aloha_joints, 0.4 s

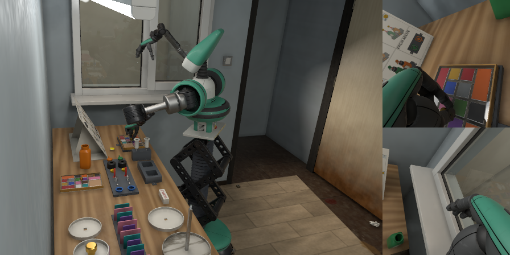R joints 108 44 -57 93 74 -107 43, 496 -201 523, 0 0 -100, 100 -1 0, 96, tips 15 -12 123, 21 106 124, 4 106 125, -12 107 121, -28 104 102. L joints 75 40 -103 115 25 -67 87, 438 54 44, 3 0 -100, -99 13 -3, 0, tips 15 -40 124, 17 -52 124, 7 -45 65, -10 -42 58, -21 -41 52. Torso joints 301. Base. Camera -533 1856 933, 28 -89 -36, -94 -34 9
[1.312, 0.697, -1.806, 2.014, 0.438, -1.173, 1.520, 0.00, 0.015, -0.040, 0.124, 0.017, -0.052, 0.124, 0.007, -0.045, 0.065, -0.010, -0.042, 0.058, -0.021, -0.041, 0.052, 1.892, 0.769, -0.998, 1.629, 1.294, -1.872, 0.743, 1.00, 0.015, -0.012, 0.123, 0.021, 0.106, 0.124, 0.004, 0.106, 0.125, -0.012, 0.107, 0.121, -0.028, 0.104, 0.102, 0.301, 0.000, 0.000, 0.000]

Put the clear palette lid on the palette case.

[1.309, 0.696, -1.805, 2.010, 0.429, -1.171, 1.521, 0.00, 0.016, -0.045, 0.122, 0.017, -0.050, 0.123, 0.006, -0.045, 0.065, -0.011, -0.042, 0.058, -0.021, -0.042, 0.052, 1.893, 0.766, -1.000, 1.623, 1.292, -1.871, 0.741, 1.00, 0.015, -0.012, 0.123, 0.021, 0.106, 0.124, 0.004, 0.106, 0.125, -0.013, 0.108, 0.121, -0.028, 0.104, 0.103, 0.301, 0.000, 0.000, 0.000]
